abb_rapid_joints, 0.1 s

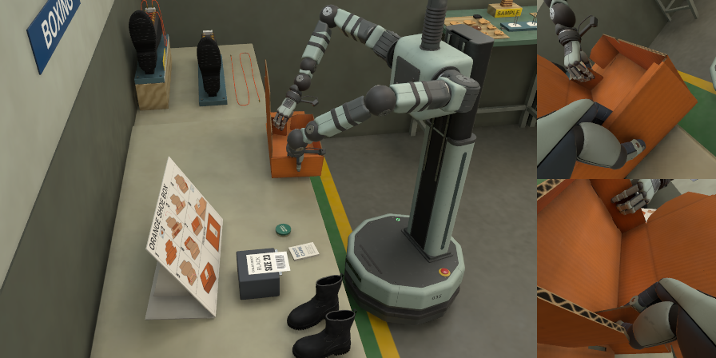R joints 124 65 14 115 -6 12 -107, 487 -294 822, 33 -7 -94, 70 69 19, 0, tips 13 31 104, 18 40 105, 4 43 104, -10 46 102. L joints 102 5 35 63 -1 -49 -99, 539 -1 825, 0 0 -100, 27 96 0, 9, tips 17 -33 104, 21 -54 108, 4 -56 103, -11 -56 102. Torso joints 699. Base. Camera 1150 1420 1890, -27 -77 -58, -94 34 -1
T_ROB_R: MoveAbsJ [124.5,64.8,13.9,115.4,-6.1,11.5,-107.3], vmax, fine, tool0;
T_ROB_R: g_MoveTo 0.0;
T_ROB_R: Set_thumb [13.3,31.3,104.2];
T_ROB_R: Set_index [18.1,40.2,104.9];
T_ROB_R: Set_middle [4.0,43.0,104.4];
T_ROB_R: Set_ring [-10.4,45.7,101.5];
T_ROB_L: MoveAbsJ [101.5,4.7,35.1,62.6,-1.5,-48.6,-99.0], vmax, fine, tool0;
T_ROB_L: g_MoveTo 9.5;
T_ROB_L: Set_thumb [17.2,-33.1,103.5];
T_ROB_L: Set_index [21.5,-53.9,108.2];
T_ROB_L: Set_middle [3.5,-56.4,103.0];
T_ROB_L: Set_ring [-10.8,-55.6,101.9];
Set_torso [698.6];
Set_base [0.0,0.0,0.0];

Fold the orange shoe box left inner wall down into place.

T_ROB_R: MoveAbsJ [124.4,64.9,13.9,115.4,-6.2,11.6,-107.3], vmax, fine, tool0;
T_ROB_R: Set_thumb [19.4,56.3,92.2];
T_ROB_R: Set_index [14.9,20.7,94.4];
T_ROB_R: Set_middle [4.3,36.6,100.8];
T_ROB_R: Set_ring [-10.3,41.6,100.4];
T_ROB_L: MoveAbsJ [99.7,4.1,34.8,60.7,-1.8,-48.7,-99.3], vmax, fine, tool0;
T_ROB_L: g_MoveTo 0.0;
T_ROB_L: Set_thumb [19.2,-47.1,97.5];
T_ROB_L: Set_index [16.0,-31.1,101.2];
T_ROB_L: Set_middle [3.5,-58.4,103.0];
T_ROB_L: Set_ring [-10.6,-52.8,101.0];
Set_base [0.0,-0.1,0.0];
